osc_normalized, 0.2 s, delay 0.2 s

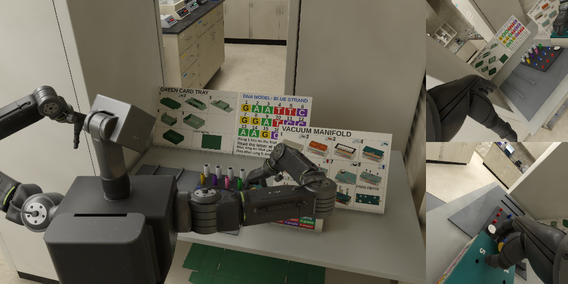R 447 -359 905, 1 1 -100, 26 96 1, 32, tips 13 17 105, 20 61 105, 5 62 105, -8 34 56, -18 33 50. L 398 206 1174, 0 0 -100, -91 42 0, 81, tips 13 10 103, 18 -89 104, 3 -90 105, -11 -90 102, -24 -88 86. Base. Camera -674 -291 1780, 86 6 -50, 5 -100 -4

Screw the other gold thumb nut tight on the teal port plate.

[0.078, 0.024, -0.002, 0.000, 0.000, 0.000, 0.22, 0.000, 0.000, 0.000, 0.000, 0.000, 0.000, 0.000, 0.000, 0.000, 0.000, 0.000, 0.000, 0.000, 0.000, 0.000, 0.005, 0.004, -0.002, 0.000, 0.000, 0.000, -1.00, 0.000, 0.000, 0.000, 0.000, 0.000, 0.000, 0.000, 0.000, 0.000, 0.000, 0.000, 0.000, 0.000, 0.000, 0.000, 0.000, 0.000, 0.000]
